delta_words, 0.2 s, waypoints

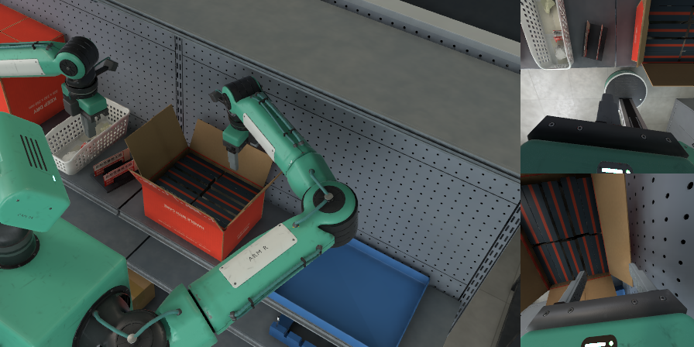R 43 961 1025, 8 99 14, 53 -16 83, 80. L -331 906 1010, 0 100 0, 72 0 -69, 0. Base. Camera 1182, 6 71 70, 100 -9 0

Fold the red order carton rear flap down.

R right 10 down 3 away 16 tipnear 1 tipleft 1 L right 0 ccw 1 B500500500
